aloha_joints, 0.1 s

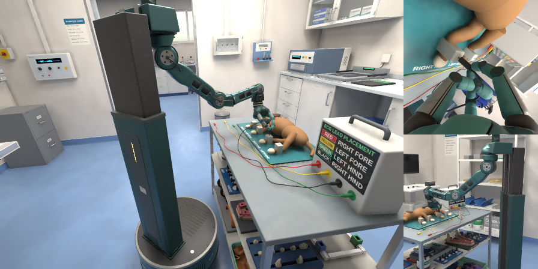R joints 32 42 60 -17 -103 91, 424 -401 101, -50 -67 -55, -32 -44 84, 16, tips 0 30 105, 8 5 153, -8 5 152. Torso joints 622. Base. Camera -553 -673 518, 72 55 -42, 59 -81 -5
[0.566, 0.736, 1.043, -0.300, -1.797, 1.581, 0.11, 0.000, 0.030, 0.105, 0.008, 0.005, 0.153, -0.008, 0.005, 0.152, 0.622, 0.000, 0.000, 0.000]

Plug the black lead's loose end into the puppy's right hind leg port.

[0.564, 0.736, 1.029, -0.298, -1.784, 1.587, 0.12, 0.000, 0.030, 0.105, -0.009, -0.006, 0.141, 0.009, -0.005, 0.141, 0.621, 0.000, 0.000, 0.000]
